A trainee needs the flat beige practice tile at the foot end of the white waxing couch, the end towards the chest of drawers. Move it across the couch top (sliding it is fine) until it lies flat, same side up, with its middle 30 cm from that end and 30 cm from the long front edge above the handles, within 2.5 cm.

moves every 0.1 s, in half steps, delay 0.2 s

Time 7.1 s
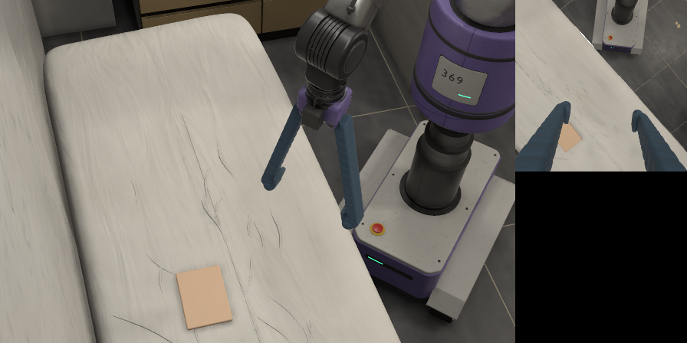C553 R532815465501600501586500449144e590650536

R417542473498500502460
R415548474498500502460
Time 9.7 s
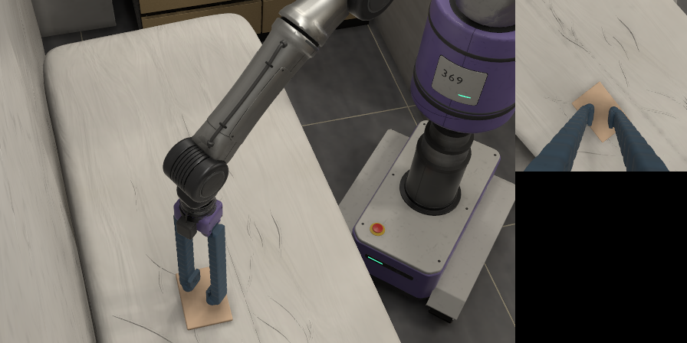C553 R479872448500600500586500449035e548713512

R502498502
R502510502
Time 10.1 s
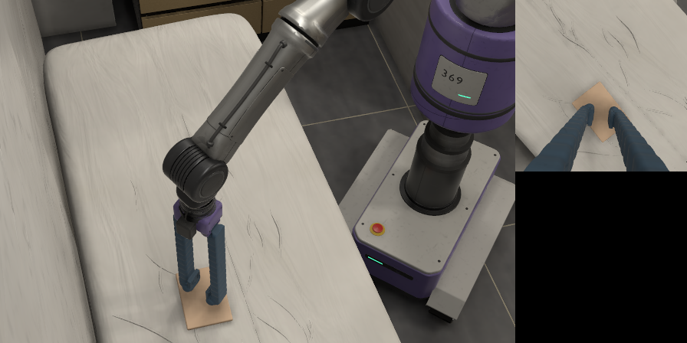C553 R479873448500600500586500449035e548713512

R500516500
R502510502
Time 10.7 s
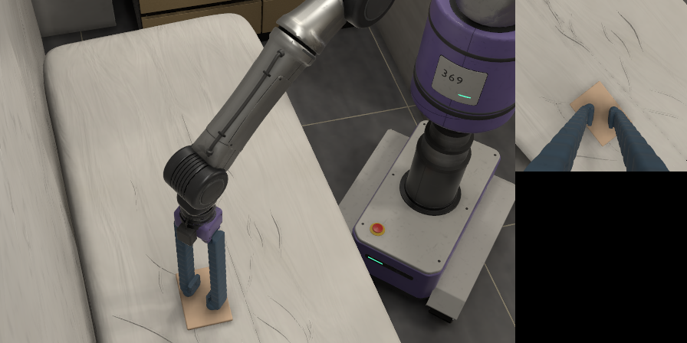C553 R479878448500600500586500449036e547716512

R494506553
R490506572
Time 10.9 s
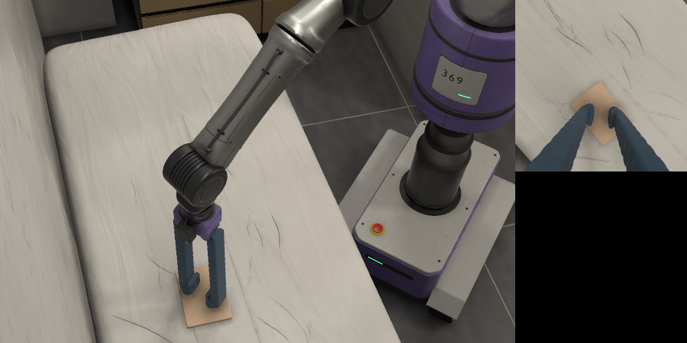C553 R478878450500600500586500449036e546716512

R487506589
R485506605
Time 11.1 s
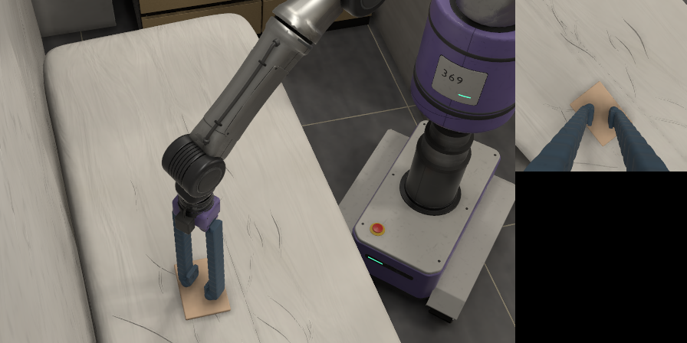C553 R477878455500600499586500449036e546713515

R484508615
R485508619
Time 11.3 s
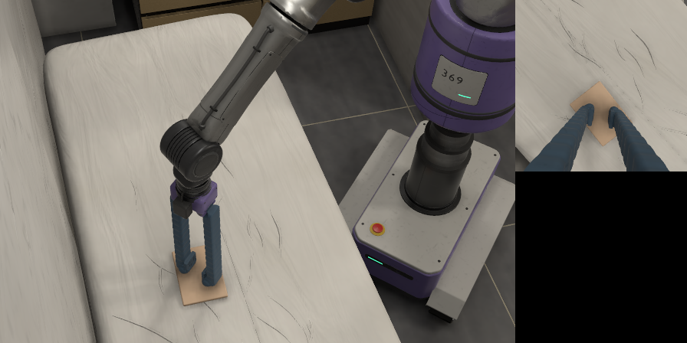C553 R475878465500600499586500449036e544709519

R485506619
R483506620
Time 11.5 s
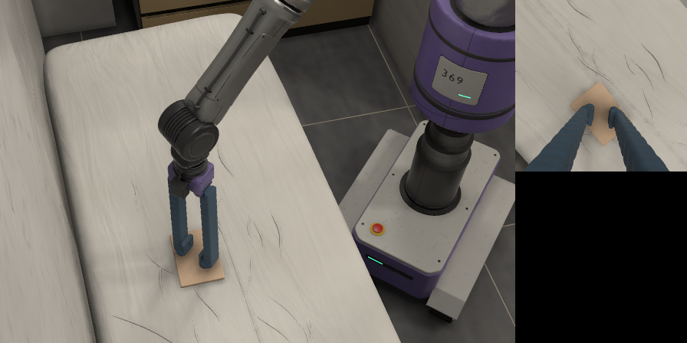C553 R473878476500600499586500449036e541704525

R483508620
R483506618
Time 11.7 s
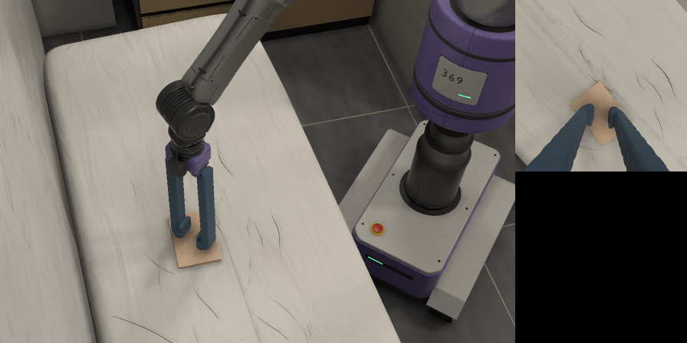C553 R471878488500600499586500449036e539700532

R485506619
R485506617
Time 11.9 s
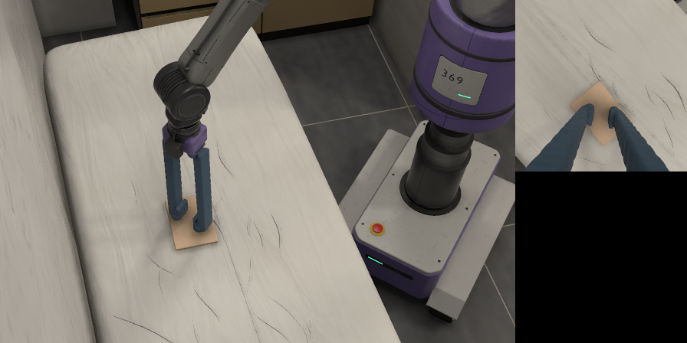C553 R469878500500600499586500449036e537697539

R485506617
R483506618
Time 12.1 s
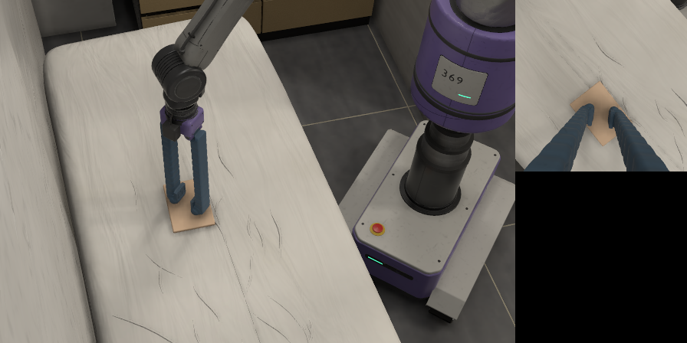C553 R467878512500600499586500449036e534694546

R483506618
R483506618
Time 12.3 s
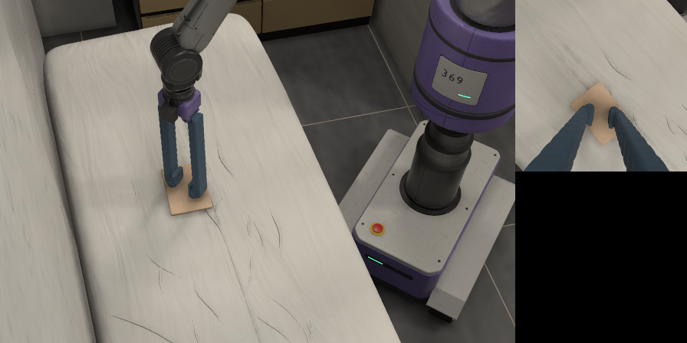C553 R465878524500600499586500449036e532692553

R483506618
R483506618
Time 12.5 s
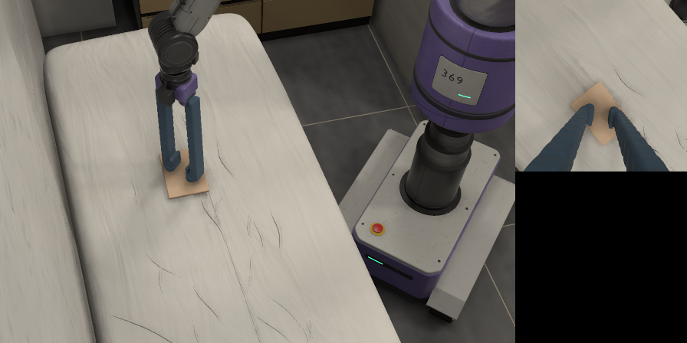C553 R463878536500600499586499449036e530690560

R485506617
R485506617
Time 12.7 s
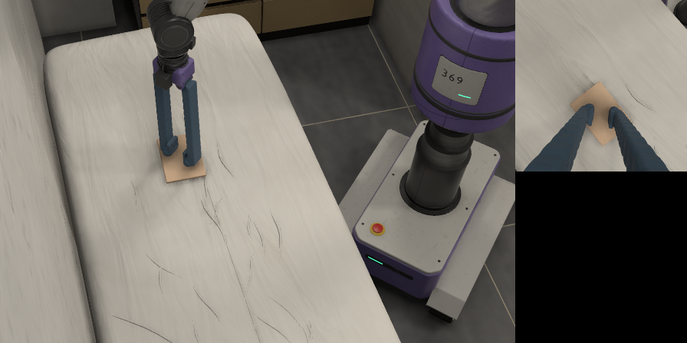C553 R461878547500600499586499449036e528689567

R484506615
R483506618
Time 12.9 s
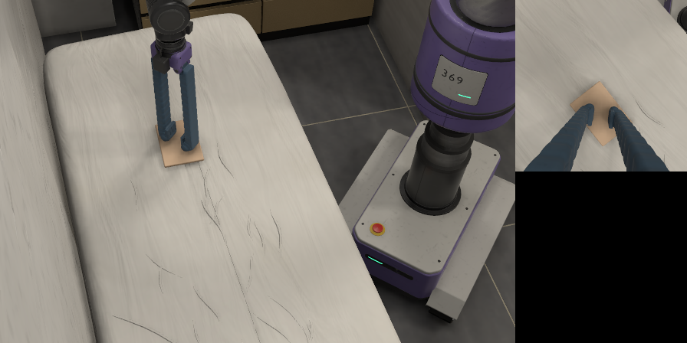C553 R459878559500600499586499449036e526689575

R482506616
R485506607
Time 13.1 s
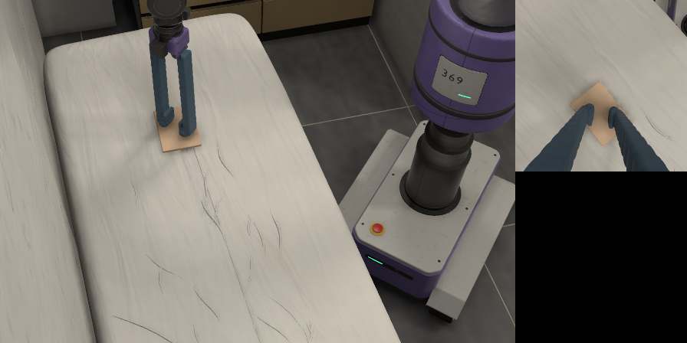C553 R457878571500600499586499449036e525688582

R487506593
R491506576
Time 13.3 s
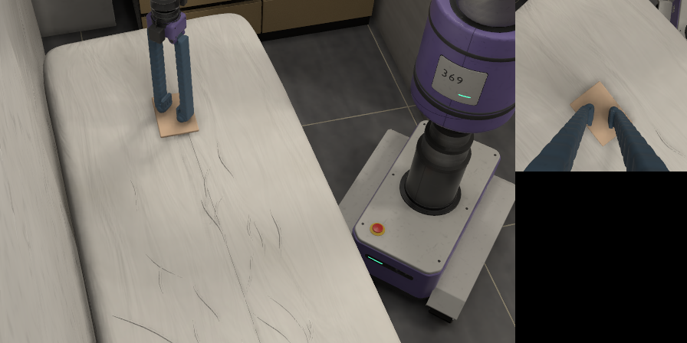C553 R454878583500600499586499449036e524689590

R492506560
R496506541
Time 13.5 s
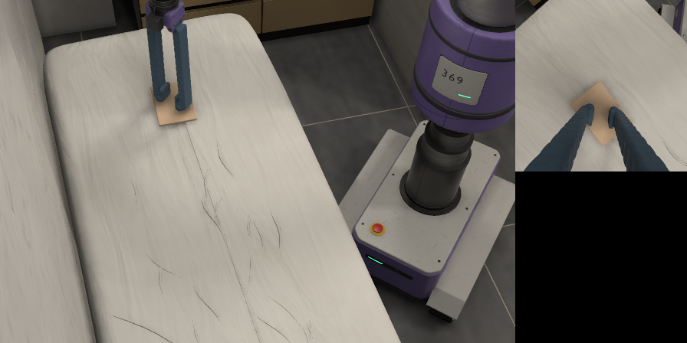C553 R453878591500600499586499449036e523689596

R498506527
hold
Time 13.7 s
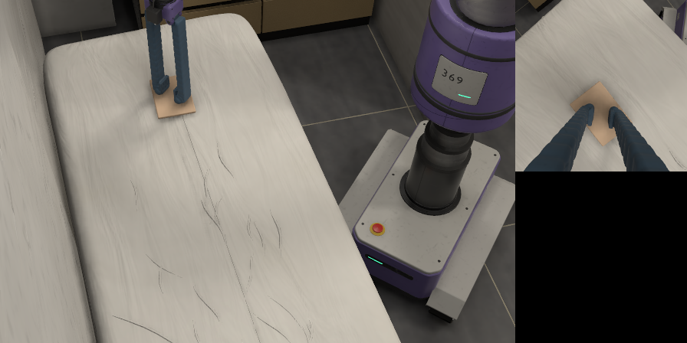C553 R452878597500600499586499449036e522690600

R501506506
hold
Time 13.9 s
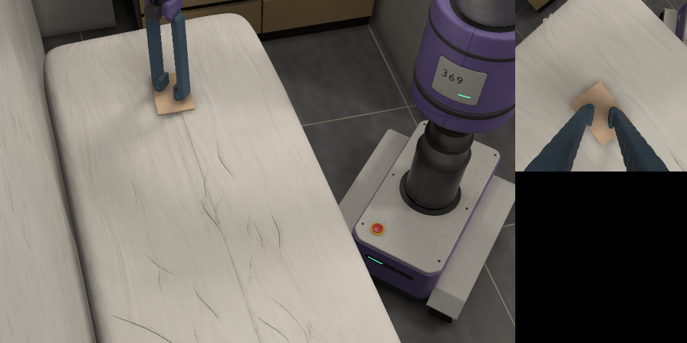C553 R452878599500600499586499449036e522690601

hold
R500486502
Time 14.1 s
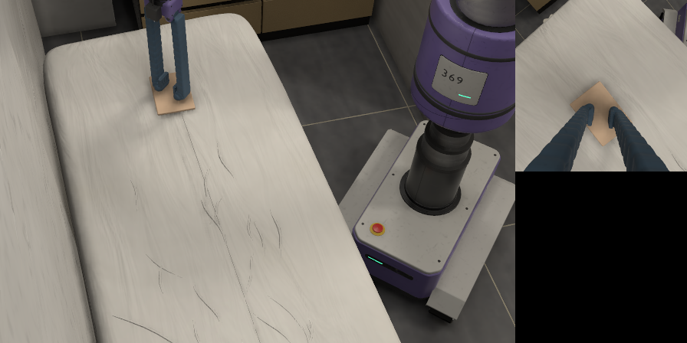C553 R452878599500600499586500449036e522690601

R503468504502500500540
R507440503502500500540
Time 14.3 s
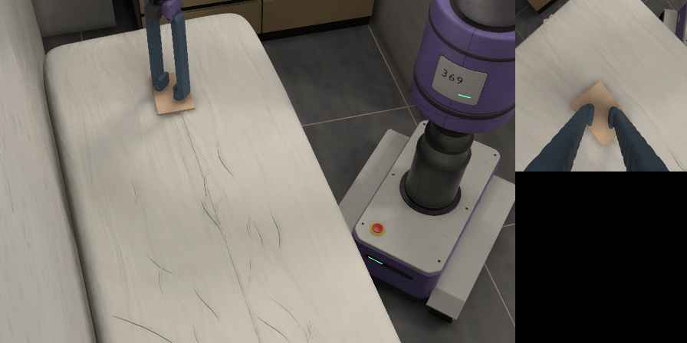C553 R452878599500600499586500449035e522690601

R514418500500500500540
R524402501500500500540
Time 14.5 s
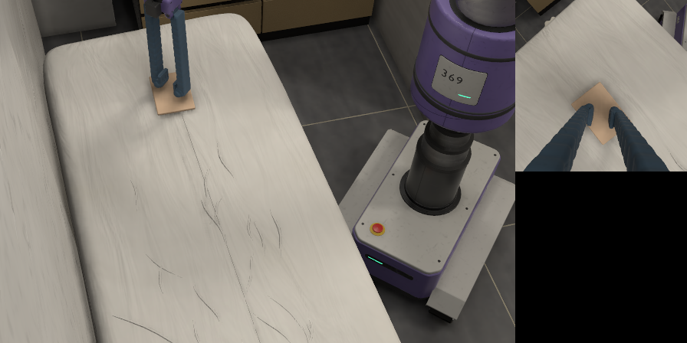C553 R452874599500600500586500449047e523688601

R533400503500500500540
R539410503500500498540
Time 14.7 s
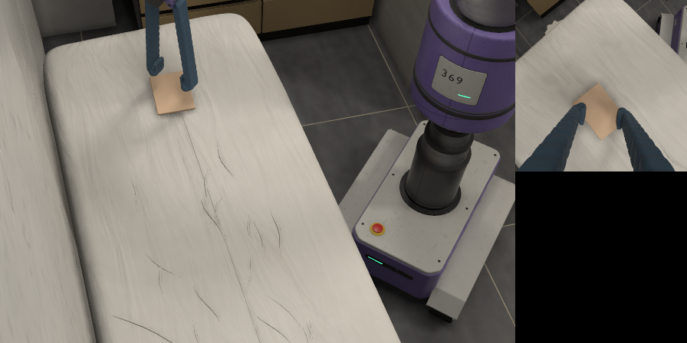C553 R454864599499600500586501449082e527682601

R543426502499500496540
R537448503499500496540
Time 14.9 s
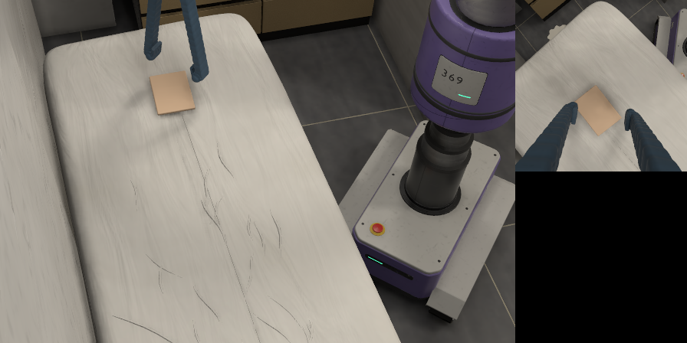C553 R457854599498600500586501449121e534673601

R525466503500500498534
R514484502
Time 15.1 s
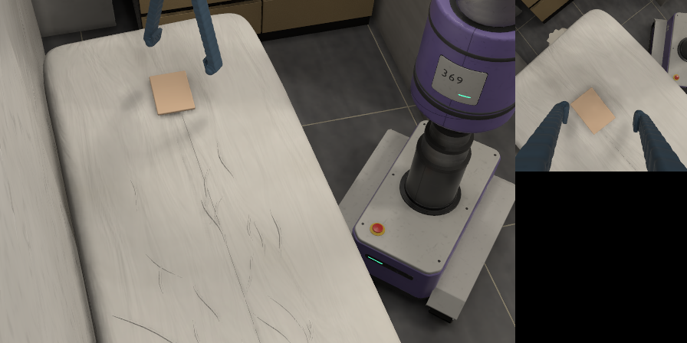C553 R462847600499600500586501449162e539666602

hold
R500498500
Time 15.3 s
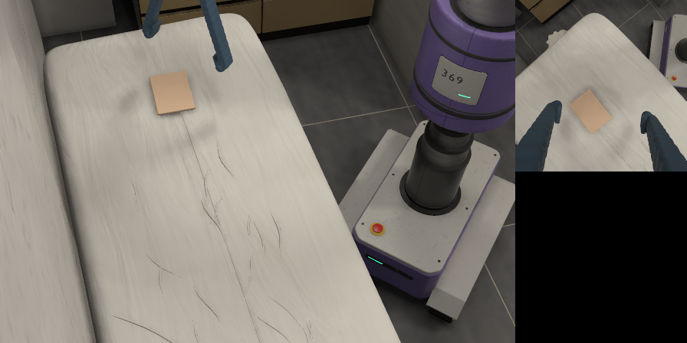C553 R464844600499600500586501449190e543663602

hold
hold
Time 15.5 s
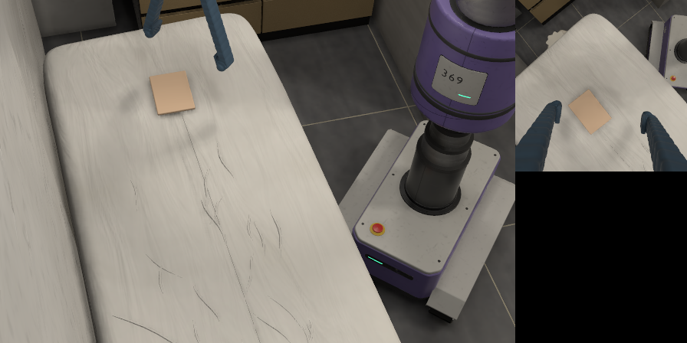C553 R464844600499600500586501449190e543662602

hold
hold
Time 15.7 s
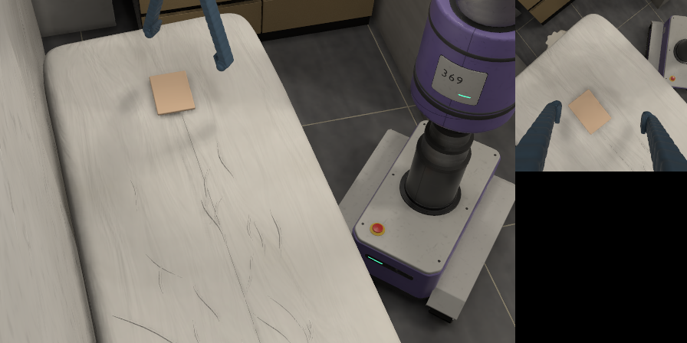C553 R464844600500600500586500449190e543663602

hold
hold
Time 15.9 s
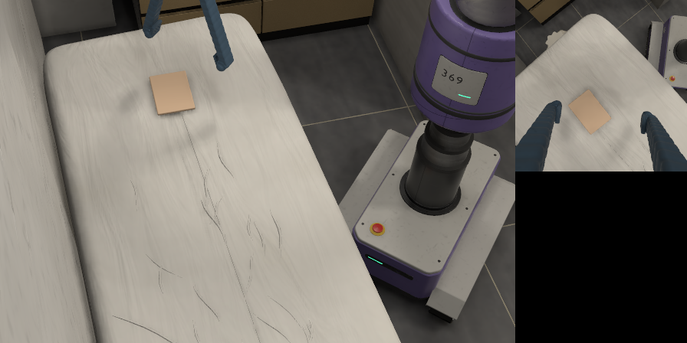C553 R464844600500600500586500449190e543663602

hold
hold
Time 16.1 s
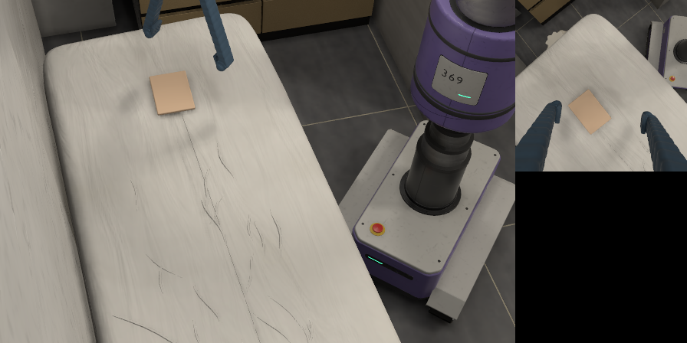C553 R464844600500600500586500449190e543663602

hold
hold
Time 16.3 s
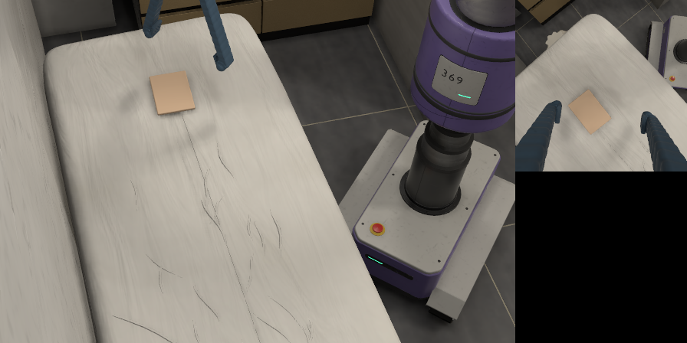C553 R464844600500600500586500449190e543663602

hold
hold
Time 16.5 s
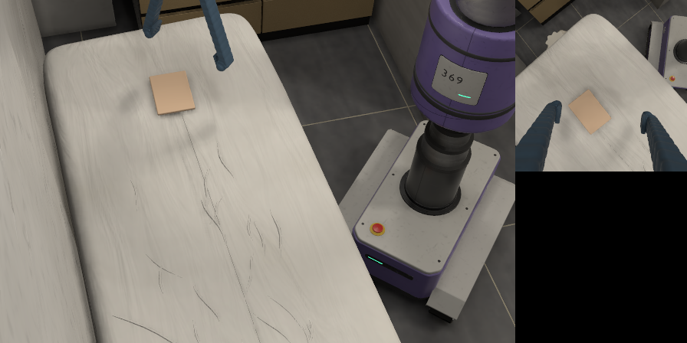C553 R464844600500600500586500449190e543663602

hold
hold
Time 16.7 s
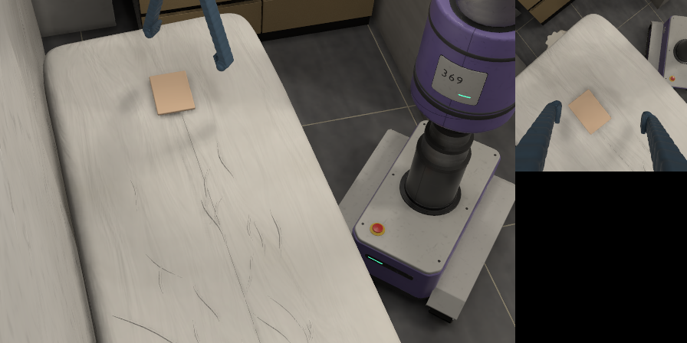C553 R464844600500600500586500449190e543663602

done
